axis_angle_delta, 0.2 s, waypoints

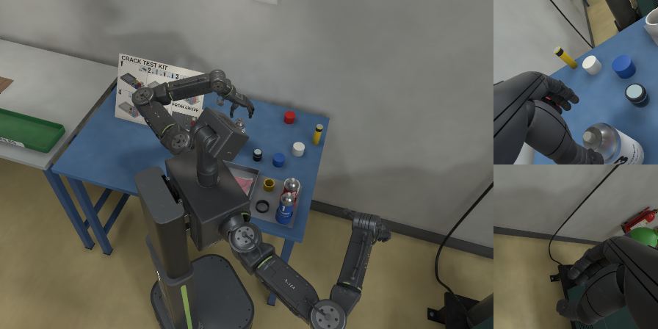R 480 -347 213, 1 0 -100, 100 0 1, 27, tips 13 20 104, 17 59 105, 3 59 105, -10 59 102, -23 61 92. L 391 370 191, 1 -1 -100, -90 44 -1, 64, tips 13 -1 105, 18 -78 106, 3 -78 106, -11 -78 102, -23 -78 90. Base. Camera -258 -655 1356, 36 52 -78, 86 -50 6

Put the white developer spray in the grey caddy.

right position: 0.0 0.0 0.0; gripper: 2.7; thumb: 0.0 0.0 0.0; index: 0.0 0.0 0.0; middle: 0.0 0.0 0.0; ring: 0.0 0.0 0.0; little: 0.0 0.0 0.0
left position: 0.0 0.9 -0.1; rotation: 0.76 0.29 0.58 0.6; gripper: 6.4; thumb: 0.0 0.1 0.0; index: 0.0 0.0 0.0; middle: 0.0 -0.1 0.0; ring: 0.0 0.1 0.0; little: 0.0 0.0 0.0
base: 0.0 0.0 0.0
